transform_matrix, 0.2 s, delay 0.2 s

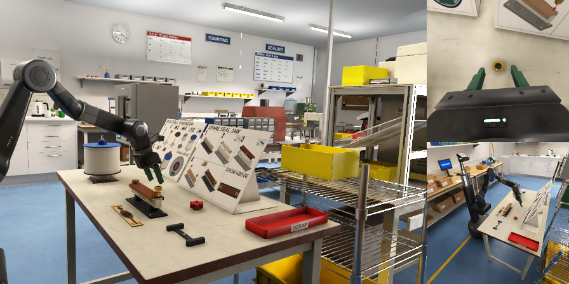R 689 70 47, 41 9 -91, 21 -98 0, 58. Base. Camera 153 -1117 350, 56 82 -11, 83 -56 3
matrix: 0.886 0.211 0.412 0.689 0.191 -0.978 0.090 0.070 0.422 -0.001 -0.907 0.047; gripper: 0.058
base: 0.000 0.000 0.000

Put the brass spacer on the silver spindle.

matrix: 0.886 0.211 0.412 0.696 0.191 -0.977 0.090 0.072 0.422 -0.001 -0.907 0.035
